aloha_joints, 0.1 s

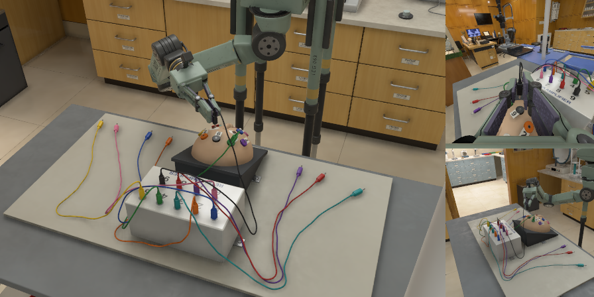R joints 73 66 -55 120 -80 56 -7, 742 13 233, 60 76 -24, 77 -64 -9, 11. Torso joints 618. Base. Camera 1649 409 896, -73 -30 -62, -37 93 -2
[1.267, 1.152, -0.961, 2.098, -1.399, 0.981, -0.128, 0.09, 0.618, 0.000, 0.000, 0.000]

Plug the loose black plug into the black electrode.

[1.292, 1.094, -0.995, 2.122, -1.417, 0.971, -0.162, 0.00, 0.618, 0.000, 0.000, 0.000]
